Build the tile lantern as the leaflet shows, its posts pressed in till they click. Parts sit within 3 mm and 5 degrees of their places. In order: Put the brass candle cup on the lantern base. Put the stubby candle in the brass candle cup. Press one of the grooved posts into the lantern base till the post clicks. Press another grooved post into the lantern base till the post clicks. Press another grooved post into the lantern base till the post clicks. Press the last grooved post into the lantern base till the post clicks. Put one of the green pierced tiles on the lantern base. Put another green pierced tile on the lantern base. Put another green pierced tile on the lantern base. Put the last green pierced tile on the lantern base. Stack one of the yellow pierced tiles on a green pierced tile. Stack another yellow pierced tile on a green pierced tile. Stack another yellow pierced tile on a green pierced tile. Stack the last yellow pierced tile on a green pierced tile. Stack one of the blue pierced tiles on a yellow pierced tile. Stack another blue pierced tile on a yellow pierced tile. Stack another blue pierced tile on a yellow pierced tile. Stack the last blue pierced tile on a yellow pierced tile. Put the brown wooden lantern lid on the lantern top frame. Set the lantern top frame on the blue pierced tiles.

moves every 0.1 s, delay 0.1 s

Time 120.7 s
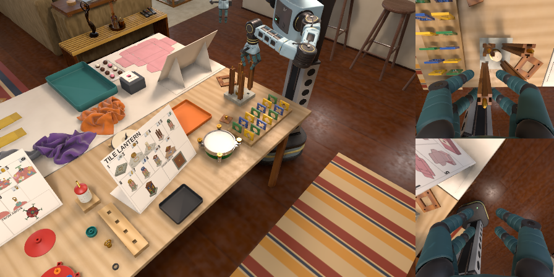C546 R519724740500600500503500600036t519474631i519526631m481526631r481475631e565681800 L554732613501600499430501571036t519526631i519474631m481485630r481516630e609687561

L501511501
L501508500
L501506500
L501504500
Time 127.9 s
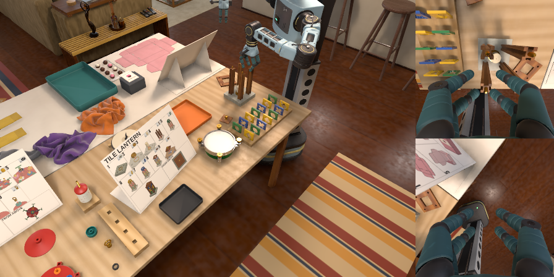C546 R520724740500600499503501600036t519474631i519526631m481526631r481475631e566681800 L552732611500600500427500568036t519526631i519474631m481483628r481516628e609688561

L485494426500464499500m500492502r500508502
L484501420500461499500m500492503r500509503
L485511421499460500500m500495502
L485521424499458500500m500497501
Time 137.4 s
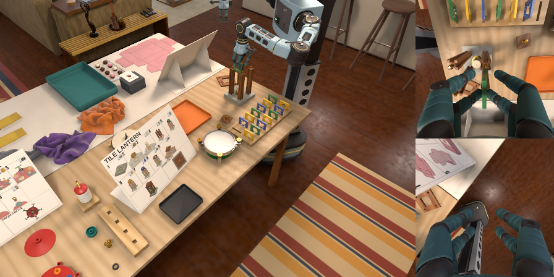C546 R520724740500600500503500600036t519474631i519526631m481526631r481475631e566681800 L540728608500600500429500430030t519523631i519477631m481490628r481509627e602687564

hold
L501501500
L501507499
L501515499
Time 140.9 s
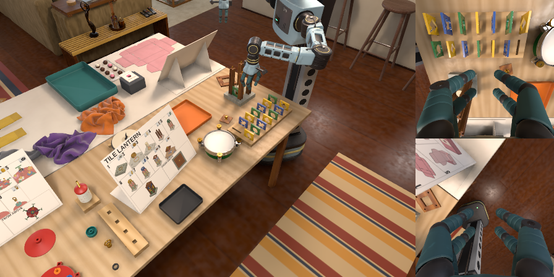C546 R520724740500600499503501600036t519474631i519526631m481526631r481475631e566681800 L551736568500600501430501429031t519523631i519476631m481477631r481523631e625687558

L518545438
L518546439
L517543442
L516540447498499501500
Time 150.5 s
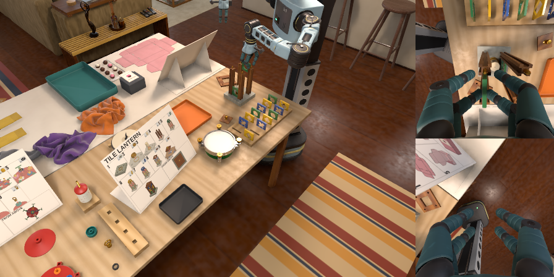C546 R520724740500600500503500600036t519474631i519526631m481526631r481475631e566681800 L552737621500600501429501429031t519523631i519476631m481491627r481509627e603689564

L502543499
L502541499499500501500
L502533499
L502523500
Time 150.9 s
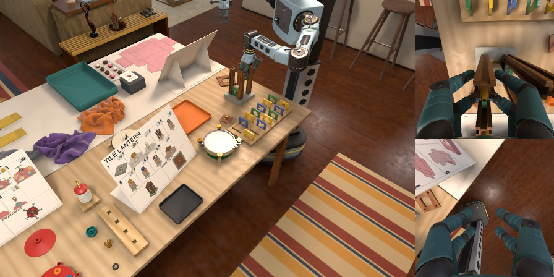C546 R520724740500600500503500600036t519474631i519526631m481526631r481475631e566681800 L552752621500600500429500430031t519523631i519476631m481491627r481509627e604694564

L501512500
hold
hold
hold
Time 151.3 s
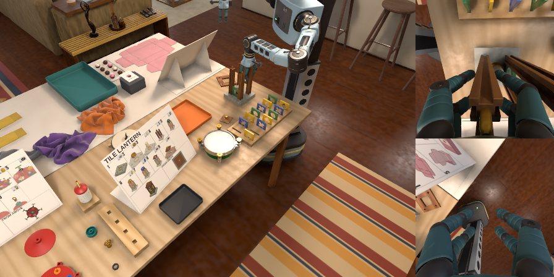C546 R520724740500600500503500600036t519474631i519526631m481526631r481475631e566681800 L552756621500600500429500429031t519523631i519476631m481490628r481510627e604696564

Lm500512494r500488494
Lm500504498r500496498
Lt500501500i500499500m500499500r500501500
L501498499m500498500r500502500
L501490499i500501500
L501478499i500501500
L502460500m500499500r500502500e498482498
L502446499m500492502r500508502
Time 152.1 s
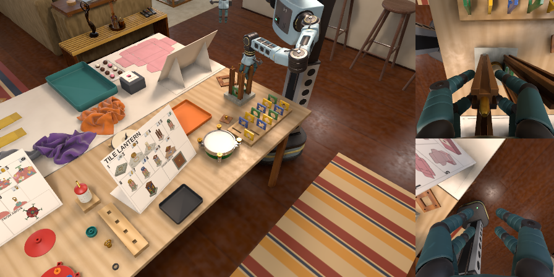C546 R520724740500600500503500600036t519474631i519526631m481526631r481475631e566681800 L553752621500600500429499429032t519524631i519476631m481488628r481511627e604695564

L503438491m500491503r500509503
L506441479t500499500m500491503r500509503
L510459457m500494502r500506502
L515480439m500496501
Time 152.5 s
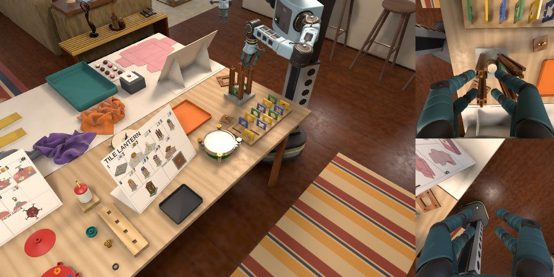C546 R519724740500600499503501600036t519474631i519526631m481526631r481475631e565682800 L553732617499600500429499429031t519524631i519477631m481480630r481520630e606688562

L517495426500499499500r500503501
L518503423
L517515426
L516529433500499500500
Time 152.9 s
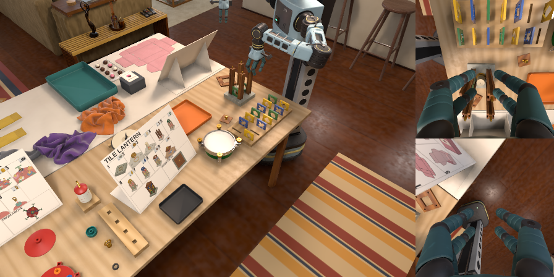C546 R520724740500600499503501600036t519474631i519526631m481526631r481475631e566682800 L559730592499600501430500429030t519523631i519477631m481477631r481523631e624685558

L514546443
L512557452499499500500
L510562461
L508561468
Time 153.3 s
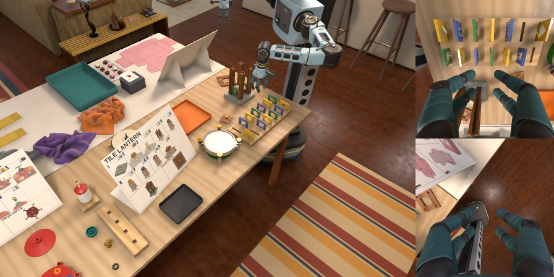C546 R520724740500600499503501600036t519474631i519526631m481526631r481475631e565682800 L563745573500600501430501428030t519523631i519477631m481477631r481523631e638686558

L507553477
L505544484
L504531492
L503522496499499500500
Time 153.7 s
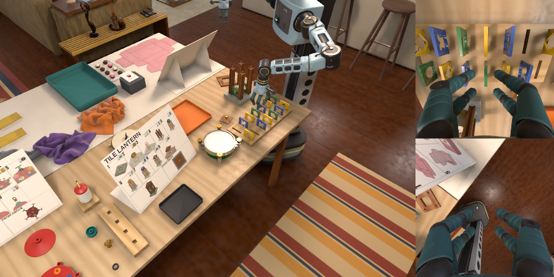C546 R520724740500600500503500600036t519474631i519526631m481526631r481475631e565682800 L565763565500600501430501428030t519523631i519477631m481477631r481523631e639688558

L502513499
L501509500
L501506500
L501504500
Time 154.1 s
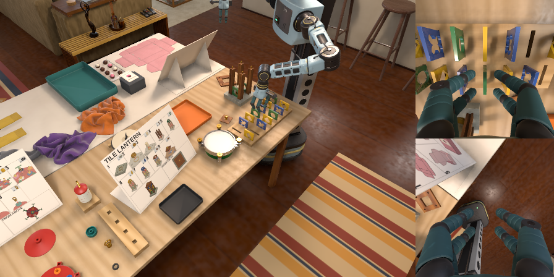C546 R520724740500600500503500600036t519474631i519526631m481526631r481475631e565682800 L566768565500600500431500428030t519523631i519477631m481477631r481523631e638689558

L501502500
L501501501
hold
L501500501
hold
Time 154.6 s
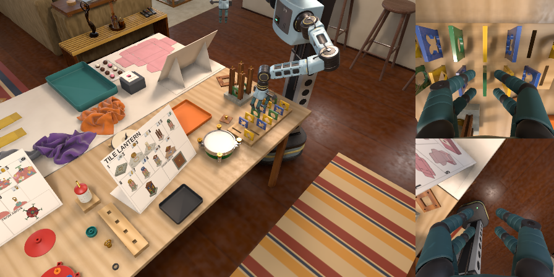C546 R520724740500600500503500600036t519474631i519526631m481526631r481475631e565682800 L566769565500600500431500428030t519523631i519477631m481477631r481523631e638689558

hold
L501508501
L500516501
L500521501
L500519501
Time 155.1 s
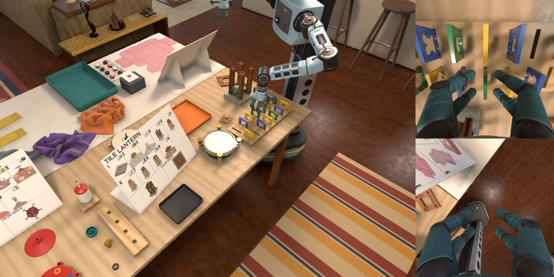C546 R520724740500600500503500600036t519474631i519526631m481526631r481475631e565682800 L565773565500600500431500428030t519523631i519477631m481477631r481523631e637690558

L501513501
hold
hold
hold
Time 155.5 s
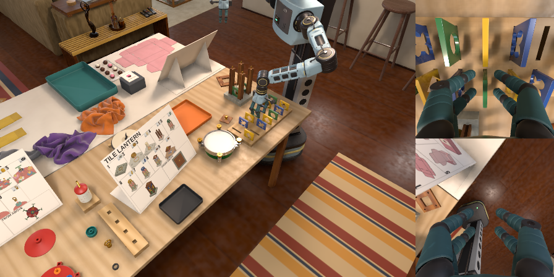C546 R520724740500600500503500600036t519474631i519526631m481526631r481475631e565682800 L565777565500600500431500428030t519523631i519477631m481477631r481523631e635692558

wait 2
Lm500510500r500490500
Lm500518494r500482494
Lm500518494r500482494
Lm500517493r500483493
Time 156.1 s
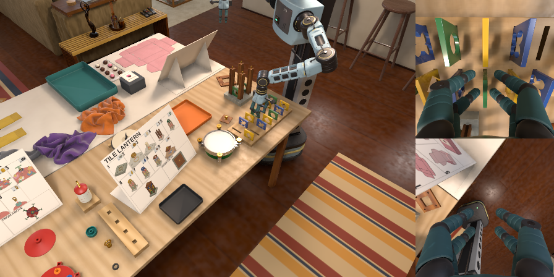C546 R520724740500600500503500600036t519474631i519526631m481526631r481475631e565682800 L565777565500600500431500428030t519523631i519477631m481488629r481513629e635692558

Lm500516491r500484491
Lm500516491r500484491
hold
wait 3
L501495500
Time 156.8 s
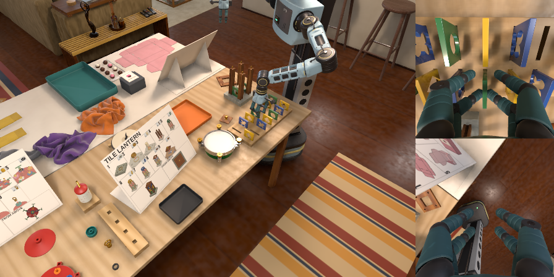C546 R520724740500600500503500600036t519474631i519526631m481526631r481475631e565682800 L565777565500600500431500428030t519523631i519477631m481491627r481510627e635692558

L501490500
L501486500
L501483501
L501474501
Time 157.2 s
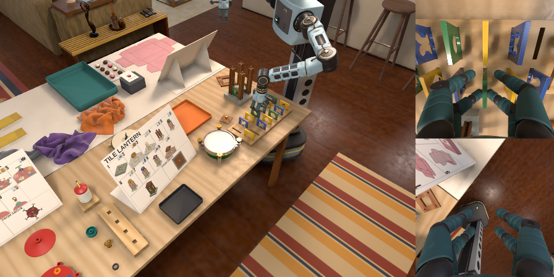C546 R520724740500600500503500600036t519474631i519526631m481526631r481475631e565682800 L565774565500600500431500428030t519523631i519477631m481491627r481510627e636691558

L500462502500502500500
L496447507500509500500
L491435513500518500500
L486429523500530500500
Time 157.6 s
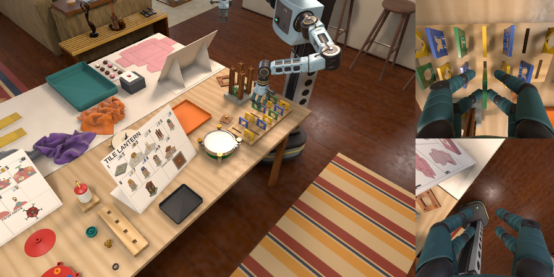C546 R520724740500600500503500600036t519474631i519526631m481526631r481475631e565682800 L565760566500600500427500432030t519523631i519477631m481491627r481510627e639688558

L482429530500538500500e479494497
L478430535500543500500e469494498
L476432538500545499500e460493499
L474439545500546499500e451493502
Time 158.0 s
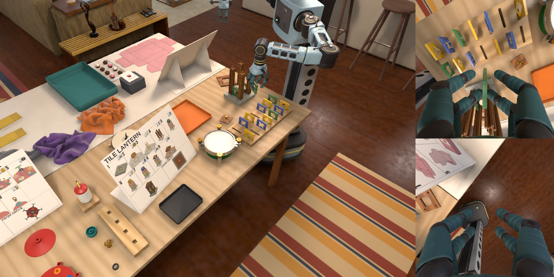C546 R520724740500600500503500600036t519474631i519526631m481526631r481475631e565681800 L558735576499600500405499469030t519523631i519477631m481491627r481510627e634686558

Re500499499 L471449553500547499500e443492507
L468466562500546500500e437492513
L466480568500545500500
L467491568500541500500
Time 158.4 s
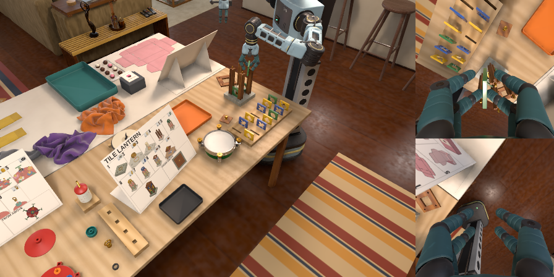C546 R520724740500600500503500600036t519474631i519526631m481526631r481475631e566681800 L547719594499600499403500524030t519523631i519477631m481491627r481510627e616683559

L469495565501538500500
L474498555501532500500
L480499544501526501500
L488503529501517501500
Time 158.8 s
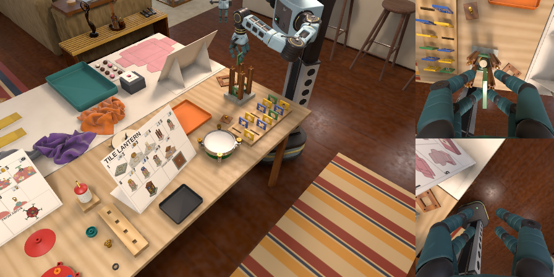C546 R519724740500600500503500600036t519474631i519526631m481526631r481475631e566681800 L536718615501600499422501563030t519523631i519477631m481491627r481510627e595682568

L494506516501509501500
L498509506
L500508501
L501506500
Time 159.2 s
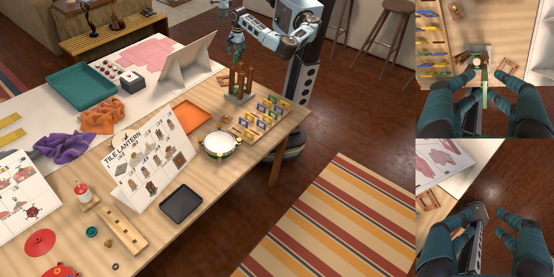C546 R520724740500600500503500600036t519474631i519526631m481526631r481475631e566681800 L533720621500600500430500571030t519523631i519477631m481491627r481510627e589683572

L501504499
hold
L501501500
hold
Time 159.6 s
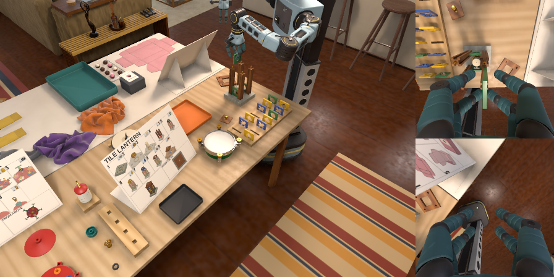C546 R520724740500600500503500600036t519474631i519526631m481526631r481475631e566681800 L533721621500600500430500571030t519523631i519477631m481491627r481510627e589684572

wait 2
L502505499
L503510498
L503514498
L503513498
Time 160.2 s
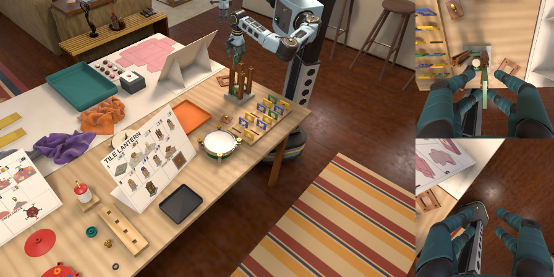C546 R520724740500600499503501600036t519474631i519526631m481526631r481475631e566681800 L533724621500600500430500571030t519523631i519477631m481491627r481510627e590684571

L502511499
L501509499
hold
L501502500
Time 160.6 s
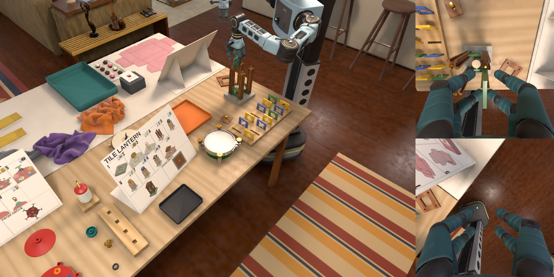C546 R520724740500600500503500600036t519474631i519526631m481526631r481475631e566681800 L534728620500600500430500571030t519523631i519477631m481491627r481510627e591686571

hold
hold
L501507500
L501516500
L501526500
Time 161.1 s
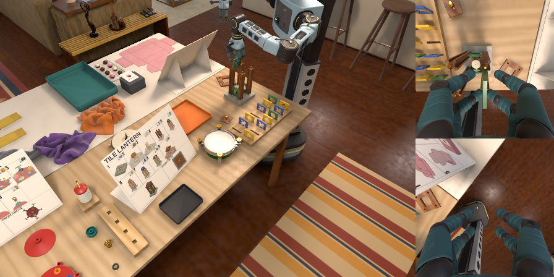C546 R520724740500600500503500600036t519474631i519526631m481526631r481475631e566681800 L533729621500600500430500571030t519523631i519477631m481491627r481510627e591687571

L501533500
L501538500
L501541500
L501542500
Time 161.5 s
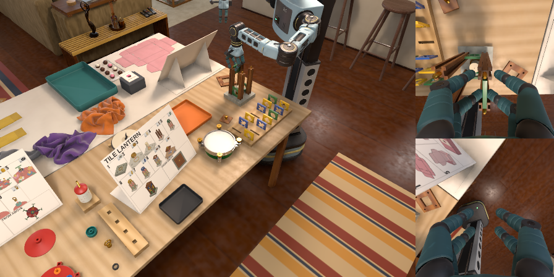C546 R520724740500600500503500600036t519474631i519526631m481526631r481475631e566681800 L533741621500600500430500571030t519523631i519477631m481491627r481510627e591691571

L501540500
L501532500
L501522500500500500500
L502511499
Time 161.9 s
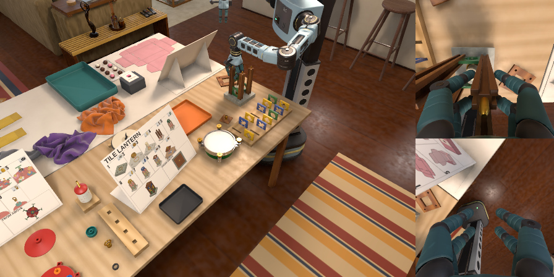C546 R520724740500600500503500600036t519474631i519526631m481526631r481475631e566681800 L533754621500600500430500571030t519523631i519477631m481491627r481509627e592696571

hold
L501501500
L501500500
hold
Lm500512494r500488494
Lm500504498r500496498
Lt500501500i500499500m500499500r500501500
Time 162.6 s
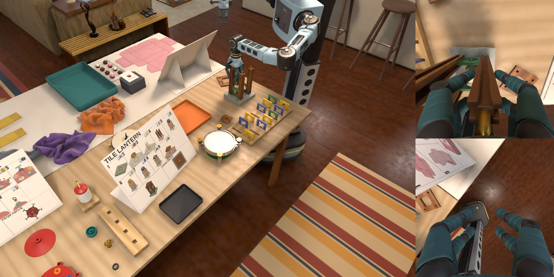C546 R520724740500600500503500600036t519474631i519526631m481526631r481475631e566681800 L533756621500600500430500571030t519523631i519477631m481490628r481510627e592698571

Lm500498500r500502500
L501497500i500501500
L501489500i500501500
L501477500
L501458499m500492502r500507502
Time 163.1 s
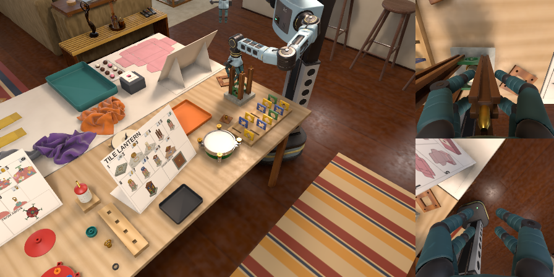C546 R520724740500600500503500600036t519474631i519526631m481526631r481475631e566681800 L533754621500600500430500571031t519524631i519477631m481489628r481512627e592697571

L503444498500499500500m500490503r500509503e498477498
L509437491500494500500t500499500i500499500m500490503r500510503e505474493
L518442481500488500500m500493502e514475488
L532461465500479499500r500504501
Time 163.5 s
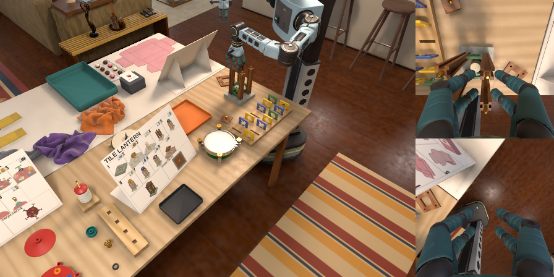C546 R519724740500600500503500600036t519474631i519526631m481526631r481475631e566681800 L535736619499600500427499568031t519524631i519477631m481480630r481520630e592690570

L543480450500470499500
L552494440500464499500
L555501437500462499500
L555509439500461499500m500499500r500501500
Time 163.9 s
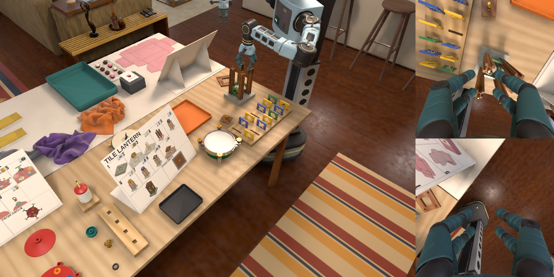C546 R520724740500600499503501600036t519474631i519526631m481526631r481475631e566682800 L549729603499600500408499539031t519523631i519476631m481477631r481523631e609686561

L553519443500460499500
L550532448500459499500
L547543452500459499500
L545550455500460499500
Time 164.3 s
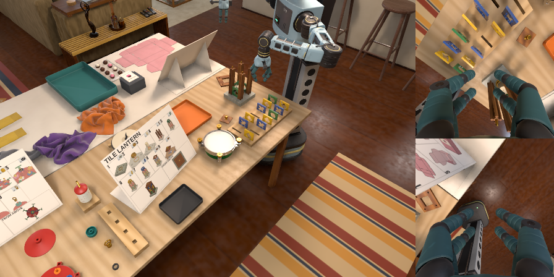C546 R520724740500600499503501600036t519474631i519526631m481526631r481475631e566682800 L567736583499600500400499493031t519523631i519476631m481476631r481523631e637685558

L543552457499461499500
L541550459499463499500
L538546463499465499500
L532539469500471500500
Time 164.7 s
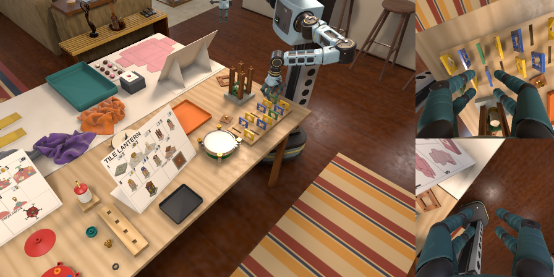C546 R520724740500600500503500600036t519474631i519526631m481526631r481475631e565682800 L581754569500600500414500448031t519523631i519476631m481476631r481523631e654682562

L526532476499477500500
L517524485499486500500
L509517493499493500500
L503512498
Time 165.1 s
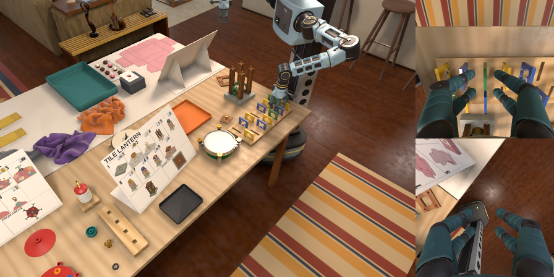C546 R520724740500600500503500600036t519474631i519526631m481526631r481475631e565682800 L590765561500600500431500428031t519523631i519476631m481476631r481523631e660680564

L501509500
L501506501
L501503501
L501501501
